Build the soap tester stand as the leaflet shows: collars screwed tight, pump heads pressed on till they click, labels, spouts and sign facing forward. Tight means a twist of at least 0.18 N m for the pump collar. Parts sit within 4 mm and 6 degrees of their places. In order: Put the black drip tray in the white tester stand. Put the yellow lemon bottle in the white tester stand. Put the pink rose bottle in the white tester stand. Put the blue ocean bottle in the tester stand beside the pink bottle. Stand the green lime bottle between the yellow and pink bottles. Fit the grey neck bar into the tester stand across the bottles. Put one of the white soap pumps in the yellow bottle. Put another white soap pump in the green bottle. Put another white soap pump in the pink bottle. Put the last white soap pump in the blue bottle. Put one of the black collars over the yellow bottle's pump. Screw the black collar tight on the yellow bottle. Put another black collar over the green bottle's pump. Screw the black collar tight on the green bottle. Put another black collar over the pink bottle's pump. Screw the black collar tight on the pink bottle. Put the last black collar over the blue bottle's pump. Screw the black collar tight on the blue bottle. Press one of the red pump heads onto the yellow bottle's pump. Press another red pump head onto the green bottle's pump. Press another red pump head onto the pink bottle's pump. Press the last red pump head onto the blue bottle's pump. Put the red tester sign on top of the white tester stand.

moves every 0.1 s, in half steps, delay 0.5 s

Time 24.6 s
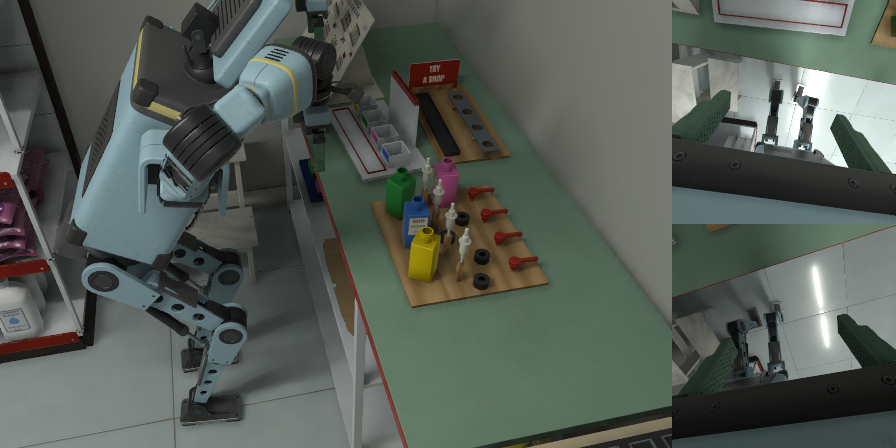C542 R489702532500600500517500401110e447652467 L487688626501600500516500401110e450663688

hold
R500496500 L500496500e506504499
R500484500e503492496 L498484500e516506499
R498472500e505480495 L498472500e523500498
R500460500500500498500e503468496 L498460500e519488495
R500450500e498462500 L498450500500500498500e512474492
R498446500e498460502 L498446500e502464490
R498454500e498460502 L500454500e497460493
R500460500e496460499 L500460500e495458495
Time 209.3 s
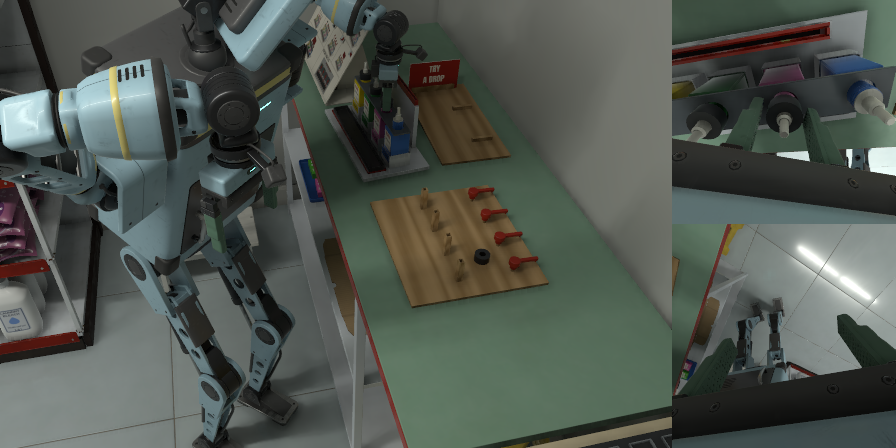C542 R466667436500600499445500417110e390616420 L534736634500600500502500400044e466661665

L500502500500392500500e500498500
L500500500502392501500
L500500500502392501500e500498500
L500500500500390500500
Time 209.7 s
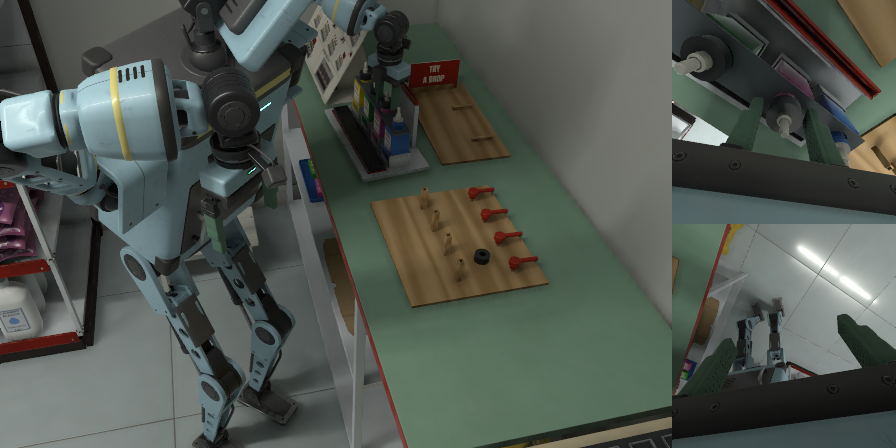C542 R466668436500600499445500417110e391616420 L534736634500600500575500434044e466660664

L500500500501398498500e498500499
L500500500502438501500
L500500500500478500500
hold
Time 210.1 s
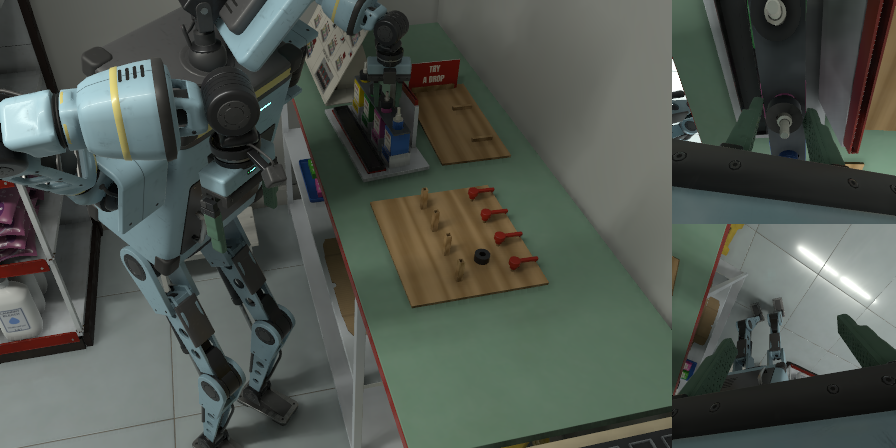C542 R466667436500600499445500417110e390616420 L534737634500600500599500510044e467659664

hold
L500500500500502500460
L500500500500502500460
L500500500500500500464
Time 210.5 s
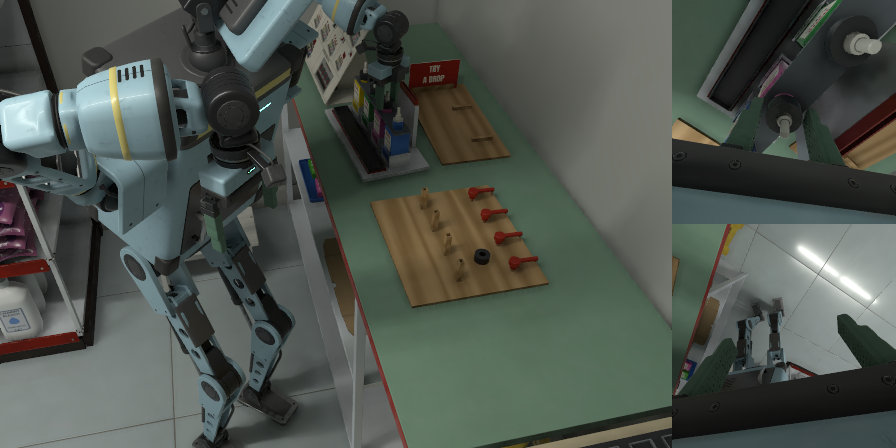C542 R466667436500600499445500417110e390616420 L534737634500600500571500571044e467659664

hold
L500500500500508500500
L498500499500546500500
L499500497500586500500e499504502
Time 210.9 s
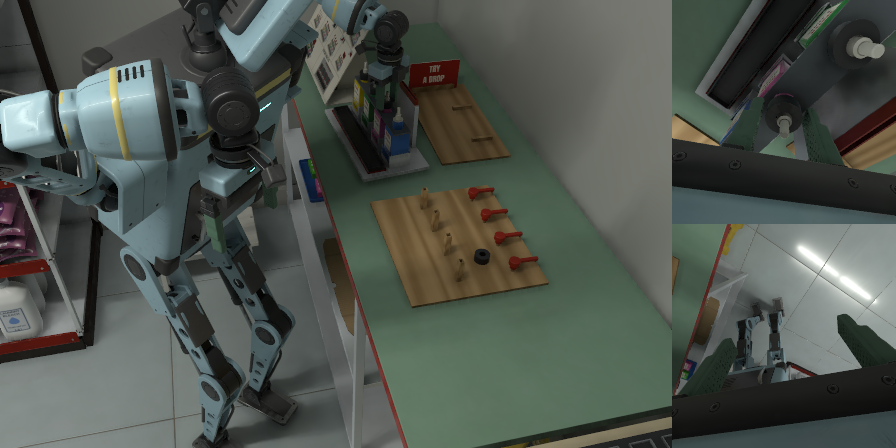C542 R466667436500600499445500417110e390616420 L534736634500600500570500572036e466659664

L501502498500604500500
L500502500497610501500e499506502
L500502500497610501500
L499502497497608501500e500506500
